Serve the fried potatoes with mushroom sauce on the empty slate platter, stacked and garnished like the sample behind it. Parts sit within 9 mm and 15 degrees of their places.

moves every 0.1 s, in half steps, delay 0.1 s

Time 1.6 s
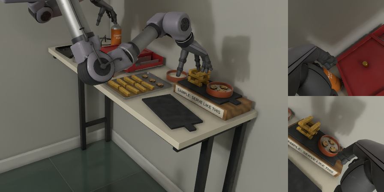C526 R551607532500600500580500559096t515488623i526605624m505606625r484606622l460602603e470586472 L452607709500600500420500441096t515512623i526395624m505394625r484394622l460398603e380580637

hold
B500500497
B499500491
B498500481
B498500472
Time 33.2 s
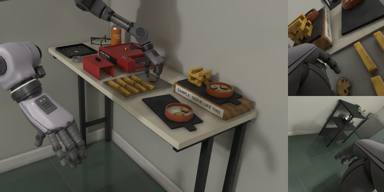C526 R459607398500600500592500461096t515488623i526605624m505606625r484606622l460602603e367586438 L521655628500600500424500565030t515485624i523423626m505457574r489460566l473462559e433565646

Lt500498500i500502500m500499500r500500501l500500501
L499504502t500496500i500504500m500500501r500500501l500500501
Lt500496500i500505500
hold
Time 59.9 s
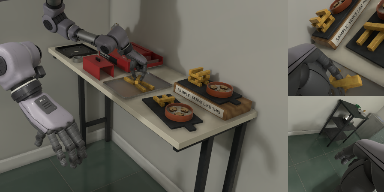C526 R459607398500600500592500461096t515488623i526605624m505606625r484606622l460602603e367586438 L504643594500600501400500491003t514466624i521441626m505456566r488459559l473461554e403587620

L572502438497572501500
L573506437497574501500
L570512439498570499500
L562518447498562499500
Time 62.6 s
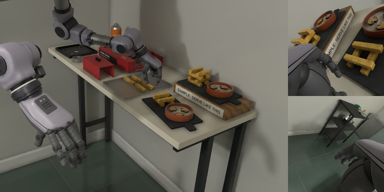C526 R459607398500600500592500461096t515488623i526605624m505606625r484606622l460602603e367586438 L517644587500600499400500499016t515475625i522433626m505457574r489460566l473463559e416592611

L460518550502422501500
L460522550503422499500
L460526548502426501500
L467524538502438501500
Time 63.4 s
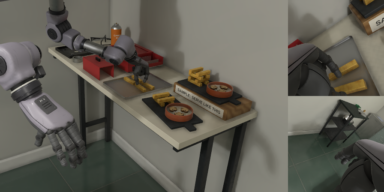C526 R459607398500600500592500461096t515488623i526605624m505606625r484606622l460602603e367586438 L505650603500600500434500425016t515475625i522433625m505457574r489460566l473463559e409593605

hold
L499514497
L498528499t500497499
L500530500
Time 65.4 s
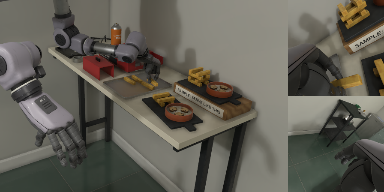C526 R459607398500600500592500461096t515488623i526605624m505606625r484606622l460602603e367586438 L520641586500600500431500428002t514465625i522440626m505456568r489459560l473462554e421596591

L586504412500508500500
L559524439
L530536468
L509532491
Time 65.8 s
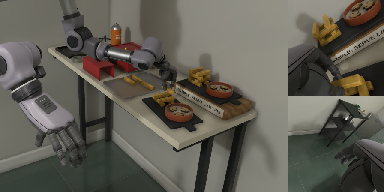C526 R460607398500600500592500461096t515488623i526605624m505606625r484606622l460602603e367586438 L536644570499600500428500431002t514465625i522440626m505456566r488458559l473461553e438594574

L501518498
hold
hold
hold
hold
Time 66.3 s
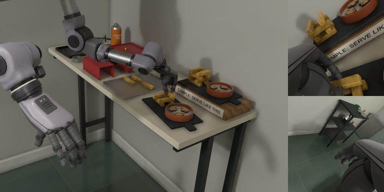C526 R459607398500600500592500461096t515488623i526605624m505606625r484606622l460602603e367586438 L536647570500600500428500431002t514465625i522440626m505456566r488458559l473461553e439593572

Lt501495498i499506498
Lt501498500i500502500
Lt500501500i500499500
hold
Lt500501500i500499500
L500498500t500501500i500499500
L500492500t500503500i500497500
L499484502t501506500i501494500m500500502r500501502l500501502
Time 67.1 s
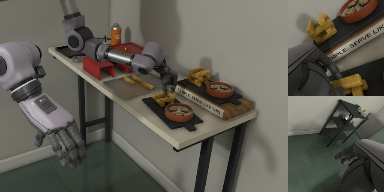C526 R459607398500600500592500461096t515488623i526605624m505606625r484606622l460602603e367586438 L536647570500600500428500431006t514468625i522438626m505456566r488458559l473461553e439593573

L492476514500498500500t501507500m500500505r500501504l500501504
L483474532500494500500m500500506r500501505l500501504
L465482563500490500500i500499499m500500505r500501504l500501503
L451492588500484500500m500500503l500500502
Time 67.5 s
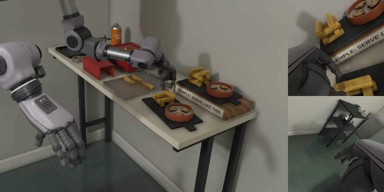C526 R459607398500600500592500461096t515488623i526605624m505606625r484606622l460602603e367586438 L533642574500600500430500429015t515475625i522432626m505456571r489460564l473462557e437594575

L443506599500482500500m500500502r500500502l500500502
L443518599500482500500
L445530596500484500500
L448536589500484500500
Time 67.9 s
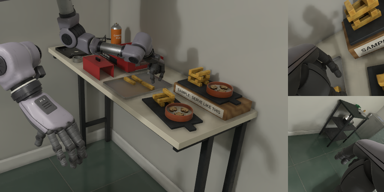C526 R459607398500600500592500461096t515488623i526605624m505606625r484606622l460602603e367586438 L521644596500600500440500420016t515475625i522432625m505456574r489460566l473462559e427595592

L461532570500486500500
L475524546502492501500
L487514523
hold
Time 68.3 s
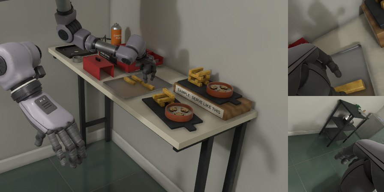C526 R459607398500600500592500461096t515488623i526605624m505606625r484606622l460602603e367586438 L514650609500600500446500416016t515475625i522432625m505456574r489460566l473462560e421593606

hold
hold
L500514500
L500528500500498500500t500497499
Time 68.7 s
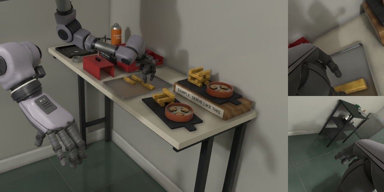C526 R459607398500600500592500461096t515488623i526605624m505606625r484606622l460602603e367586438 L514651609500600500446500416016t515475625i522432625m505456574r489460566l473462560e420593606

L499530497
L499524497t500494499i500504499m500500499r500500498l500500499
L500512500t500500501i500500501m500500501r500501500l500501500
Lt500498501i500503501m500500501r500500501
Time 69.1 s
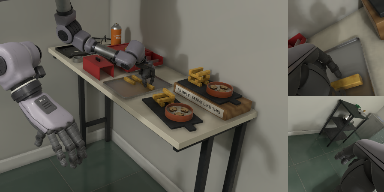C526 R459607398500600500592500461096t515488623i526605624m505606625r484606622l460602603e367586438 L514656609500600500447500415010t515471624i522434625m505456573r489460565l473462559e421594604

Lt500497500i500505500r500500501
Lt500495500i499506500
Lt500495500i500506500l500499500
Lt500495500i500505500
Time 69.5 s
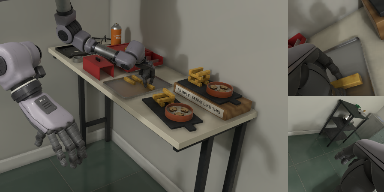C526 R459607398500600500592500461096t515488623i526605624m505606625r484606622l460602603e367586438 L514656609500600500447500415005t515468625i522439626m505456575r489460566l473463560e421594604

Lt500497499i499504499m500500499r500500499
L500496500t501495498i500505498m500500497r500500497l500500498
L502472496500502500500
L506446483500504500500t501492498i499508498m500500497r500500497l500500497
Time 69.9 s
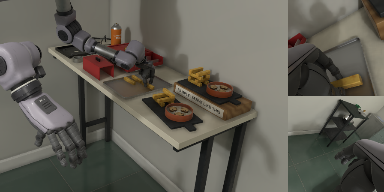C526 R459607398500600500592500461096t515488623i526605624m505606625r484606622l460602603e367586438 L514655609500600500447500415003t515467624i522440626m505456573r489460564l473462558e421594604

L517436444500510500500m500500497r500500497
L528442401500516500500m500500497r500500497l500500498
L533456374499518502500
L536472369499520502500m500500497r500499498l500499498
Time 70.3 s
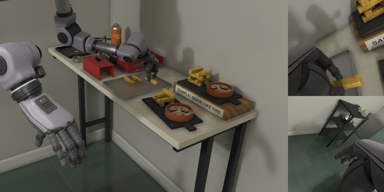C526 R459607398500600500592500461096t515488623i526605624m505606625r484606622l460602603e367586438 L518643594500600500440501420003t514466624i521441626m505456569r489460561l473462556e422595597

L535490371500520500500
L531506380498520499500
L521524415498514499500
L512536459500508500500
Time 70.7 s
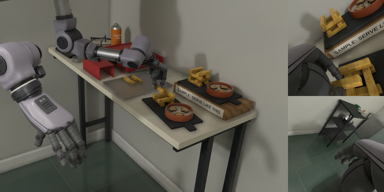C526 R459607398500600500592500461096t515488623i526605624m505606625r484606622l460602603e367586438 L525642568500600500429500430003t514466624i521441626m505456566r488459559l473461554e428596573

L504530486
L502518496
L500508500
hold
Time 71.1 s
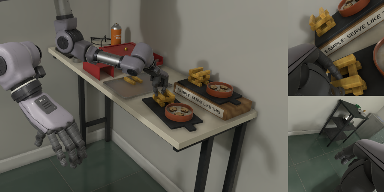C526 R459607398500600500592500461096t515488623i526605624m505606625r484606622l460602603e367586438 L526647564499600500427500431002t514466624i521441626m505456566r488459559l473461554e429595569

hold
Lt501496499i500503499
Lt499500500i500501500
Lt500501500i500499500
hold
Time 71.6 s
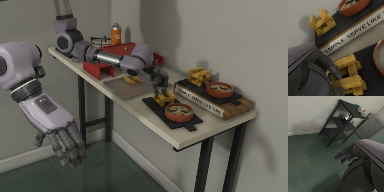C526 R459607398500600500592500461096t515488623i526605624m505606625r484606622l460602603e367586438 L526647564500600500427500431003t514467625i521441626m505456566r488459559l473461554e429595569

Lt500501500i500499500
L500498500t500501500i500499500
L500490500t501505500i501495500
L498482504t501507499i501492499m500500504r500501503l500501503
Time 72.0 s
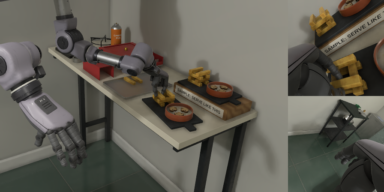C526 R459607398500600500592500461096t515488623i526605624m505606625r484606622l460602603e367586438 L526647565500600500428500431006t514469625i522439626m505456566r488459559l473461554e429595569

L490476517500498500500t501506500m500500506r500501505l500501504
L476472538500494500500t500503500i500497500m500500506r500501505l500501504
L457478570500492500500r500500504
L440486598500490500500m500500502
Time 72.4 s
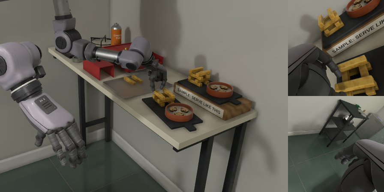C526 R459607398500600500592500461096t515488623i526605624m505606625r484606622l460602603e367586438 L522641570500600500429500429016t515475624i522432626m505456573r489460564l473462558e426596572

L430496609500488500500l500500501
L429504611500488500500
L433514608500488500500
L431522612502488501500
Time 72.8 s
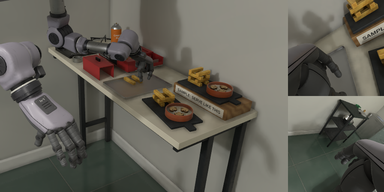C526 R459607398500600500592500461096t515488623i526605624m505606625r484606622l460602603e367586438 L508641593500600500436500424016t515475624i522432626m505456574r489460566l473463559e414596593

L432532610502488501500
L437536599500490500500
L452532577500492500500
L465524557500494500500
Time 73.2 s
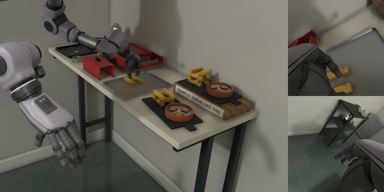C526 R459607398500600500592500461096t515488623i526605624m505606625r484606622l460602603e367586438 L494648616500600500442500419016t515475624i522432626m505456574r489460566l473463559e402588618

L483512527
L494504508502498501500
hold
hold
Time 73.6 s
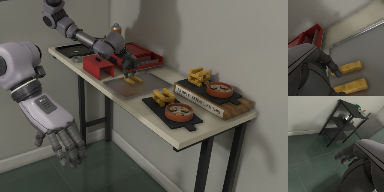C526 R459607398500600500592500461096t515488623i526605624m505606625r484606622l460602603e367586438 L490650621500600500444500417016t515475624i522432626m505456574r489460566l473463559e400583625

L501514498
L501528498t501498500i500503500
L501530498500502500500t501497500i500504499
L500524500t500494499i499507498m500500498r500500498l500500498
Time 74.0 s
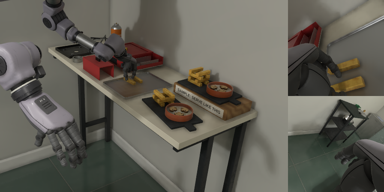C526 R459607398500600500592500461096t515488623i526605624m505606625r484606622l460602603e367586438 L490654621500600500444500417014t515474624i522434626m505456574r489460566l473463559e400585623

L500512500t500498500i500504500m500500501r500500501l500500501
Lt500496500i500503500m500500501r500500501l500500501
Li500503501r500500501l500500501
Lt500496500i500504500
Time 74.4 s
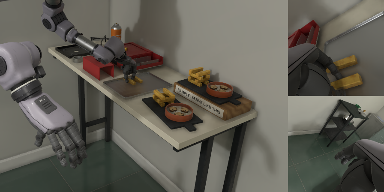C526 R459607398500600500592500461096t515488623i526605624m505606625r484606622l460602603e367586438 L490656621500600500443500418007t515470624i522439625m505457574r489460566l473463560e400586621

Lt500496500i500504500
Lt500499499i500502499
Lt500495499i499506498m500500498r500500498l500500498
L500496500m500500497r500500497
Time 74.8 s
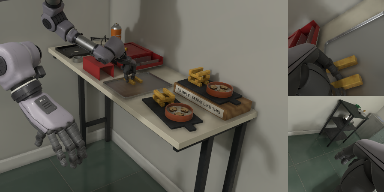C526 R459607398500600500592500461096t515488623i526605624m505606625r484606622l460602603e367586438 L490656621500600500443500418005t515469624i521441626m505456574r489460566l473463560e400586621

L503474497500502500500m500500497r500500497l500500497
L509450489500510500500t501494498i499506498m500500497r500500497
L529442461500534500500m500500497r500500497l500500498
L551446431499560502500m500500497l500500498
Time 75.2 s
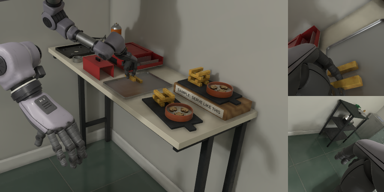C526 R459607398500600500592500461096t515488623i526605624m505606625r484606622l460602603e367586438 L492649619500600501438500422004t514468624i521442625m505456570r489460562l473463556e400584624

L563456415499572502500t502494499m500500497r500499498l500499498
L567464412498576499500
L565472411498576499500
L566476409498576499500
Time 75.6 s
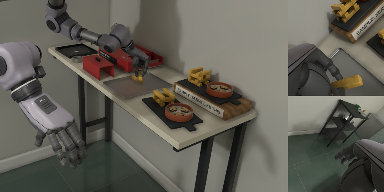C526 R459607398500600500592500461096t515488623i526605624m505606625r484606622l460602603e367586438 L505640601500600500407500464004t515468624i521442625m505456567r488459560l473462554e404587621

L568480410498578499500
L567486412498578499500
L568492410498578499500
L568498410500576500500
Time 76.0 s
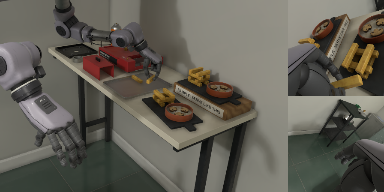C526 R459607398500600500592500461096t515488623i526605624m505606625r484606622l460602603e367586438 L519637582500600501402500520004t515468624i521442625m505456567r488459560l473462554e417591614

L567504412500576500500
L562510416497570501500
L542522442497548501500
L522532466498528499500
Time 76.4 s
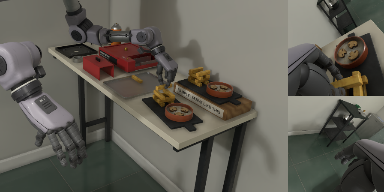C526 R459607398500600500592500461096t515488623i526605624m505606625r484606622l460602603e367586438 L533638564500600500425500567003t515468624i521442625m505456567r488459560l473462554e436592602

L505530489500512500500
L501518498
L502506501
hold
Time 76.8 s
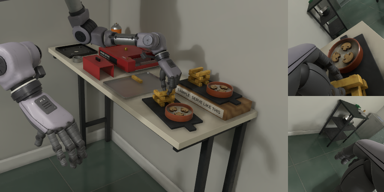C526 R459607398500600500592500461096t515488623i526605624m505606625r484606622l460602603e367586438 L535643561500600500431500573003t515468624i521442625m505456567r488459560l473462554e441592598

L500502500
hold
Lt501496499i500504499
Lt500499500i500501500
Lt500501500i500499500
hold
L500500500t500501500i500499500
Lt500501500i500499500
L500496500t500503500i500497500
L500490500t501506500i501493500m500500502r500500502l500500502
L499482502500498500500t500505500m500500505r500501504l500501503
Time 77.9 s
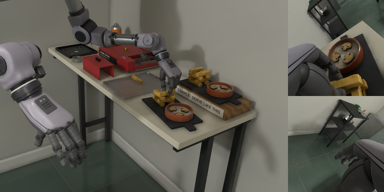C526 R459607398500600500592500461096t515488623i526605624m505606625r484606622l460602603e367586438 L535643561500600500431500572007t515470625i522439626m505456567r488459560l473462554e441592598

L496466509500492500500m500500505r500501505l500501504
L487454525500482500500i500498500m500500504
L468466560500458500500m500500503r500500502l500500502
L451488592500434500500
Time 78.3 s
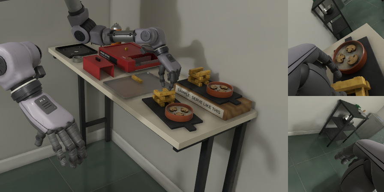C526 R459607398500600500592500461096t515488623i526605624m505606625r484606622l460602603e367586438 L533636564500600500426500568015t515475625i522433626m505457572r489460565l473463558e439591601

L442506608500422500500r500500501
L444512608500420500500
L443518610500420500500
L443524610500420500500
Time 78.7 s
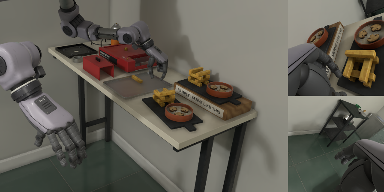C526 R459607398500600500592500461096t515488623i526605624m505606625r484606622l460602603e367586438 L522635585500600500402500520016t515475625i522432626m505457574r489460566l473462559e422589617

L440532611500418500500
L444536608503420499500
L443542610502420501500
L445546605502424501500
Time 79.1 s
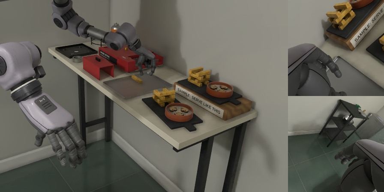C526 R459607398500600500592500461096t515488623i526605624m505606625r484606622l460602603e367586438 L510641608500600499408500462016t515475625i522432626m505457574r489460566l473462559e410583628

L456540586502438501500
L467532562502454501500
L483518532502476501500
hold
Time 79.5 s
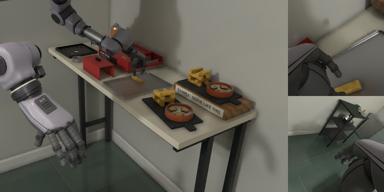C526 R459607398500600500592500461096t515488623i526605624m505606625r484606622l460602603e367586438 L500649627500600499434500425016t515475625i522432626m505457574r489460566l473462559e408580632

L499502502
hold
hold
hold
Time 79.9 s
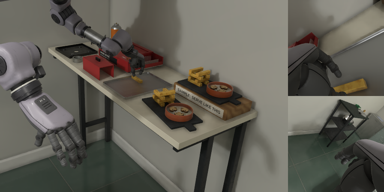C526 R459607398500600500592500461096t515488623i526605624m505606625r484606622l460602603e367586438 L500650628500600500437500422016t515475625i522432626m505457574r489460566l473462559e408580632

L501514498
L501528498t500497500i500502500
L499530497t501496499i500504499
L498524499t501494499i500506499m500500497r500500497l500500498
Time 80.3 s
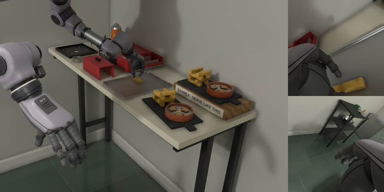C526 R459607398500600500592500461096t515488623i526605624m505606625r484606622l460602603e367586438 L500653628500600500437500423015t515475625i522433626m505457574r489460566l473462559e408582630

Lt500498500i500502500m500500501r500500501l500500501
L500504500t500497501i500503501m500500501r500500501l500500501
Li500503501
Lt500496500i500505500
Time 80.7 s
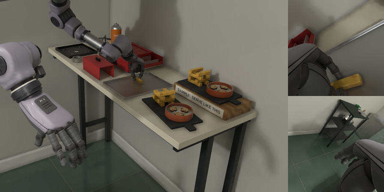C526 R459607398500600500592500461096t515488623i526605624m505606625r484606622l460602603e367586438 L500656628500600500437500423008t515470624i522437626m505457574r489460566l473462559e408583628

Lt500498499i500502499
Lt500494498i499506498m500500499r500500499l500500499
Lt500493498i499506498m500500497r500500497l500500497
L500496500
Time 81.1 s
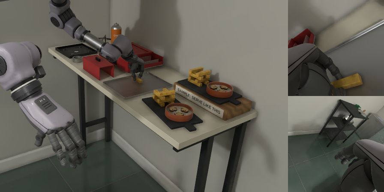C526 R459607398500600500592500461096t515488623i526605624m505606625r484606622l460602603e367586438 L500656628500600500437500423004t515468624i522440625m505457574r489460566l473462559e408583628

L502476495500506500500m500500497r500500497l500500497
L508456486500514500500t502495499m500500497r500500497l500500498
L525448461500536500500m500500497l500499498
L538450432500558500500m500500497r500499498l500499498
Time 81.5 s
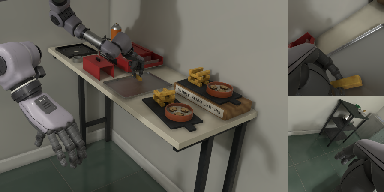C526 R459607398500600500592500461096t515488623i526605624m505606625r484606622l460602603e367586438 L500652627500600500433500426003t515467624i522441625m505456570r489460562l473462556e407581630

L542458418500568500500
L544462414500574500500
L545468415500574500500
L546474418498572499500
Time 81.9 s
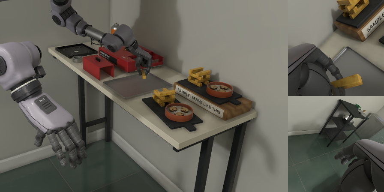C526 R459607398500600500592500461096t515488623i526605624m505606625r484606622l460602603e367586438 L509642610500600501406500465003t515467624i522441625m505456567r488459560l473461554e409582630

L545480417497572501500
L545484417497572501500
L545488415498574499500
L545494415498574499500
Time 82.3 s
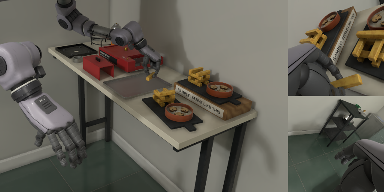C526 R459607398500600500592500461096t515488623i526605624m505606625r484606622l460602603e367586438 L518638593500600501402500518003t515467624i522441625m505456567r488459560l473461554e418585626

L544502419499570502500
L540508426499562502500
L529520447498546499500
L515532472498526499500
